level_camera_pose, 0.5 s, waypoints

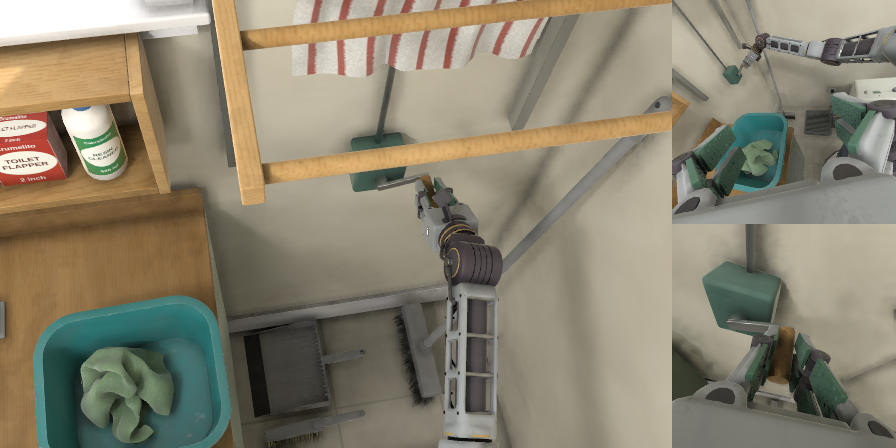R 249 1292 690, -17 53 83, 98 3 19, 23. L -270 1012 109, 70 57 43, 51 2 -86, 112. Camera 1428, 5 90 44, 100 -6 0
R562823423483553583598503519023 L432753277570557543551502414112

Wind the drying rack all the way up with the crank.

R554847421486555582599500517000 L433753278570557543551502414112
